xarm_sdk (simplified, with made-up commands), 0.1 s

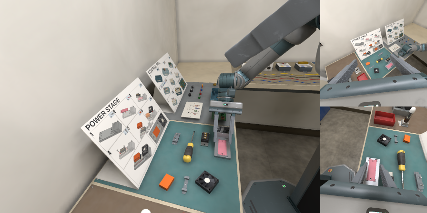R 461 -32 49, 21 58 -79, 94 -33 0, 47. L 532 228 503, 43 -61 -67, -75 -66 11, 128. Camera 679 486 556, 5 -86 -51, -99 1 -10
right.set_servo_cartesian([461.0, -32.2, 49.4, 179.7, -38.0, 71.0])
right.set_gripper_position(311)
left.set_servo_cartesian([532.2, 228.2, 502.9, 170.4, -47.5, -41.5])
left.set_gripper_position(850)

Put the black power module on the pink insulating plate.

right.set_servo_cartesian([491.0, -65.8, 81.4, 179.8, -36.8, 71.4])
left.set_servo_cartesian([532.5, 228.1, 502.7, 170.5, -47.5, -41.6])
